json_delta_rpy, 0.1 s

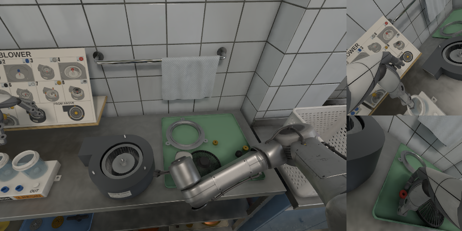R 478 -66 8, 0 0 -100, 98 -22 0, 19, tips 16 26 122, 17 75 123, 6 47 80, -11 43 71. L 532 440 278, 1 0 -100, -94 34 -1, 104, tips 9 10 133, 25 -112 135, 6 -113 135, -11 -113 131. Base. Camera 136 -5 662, 72 -7 -69, -9 -100 0

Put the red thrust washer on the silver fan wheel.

{"right": {"grip": 0.12, "thumb": {"thumb_x": 0.5, "thumb_y": 1.5, "thumb_z": 0.0}, "index": {"index_x": 0.5, "index_y": -2.0, "index_z": 0.1}}}
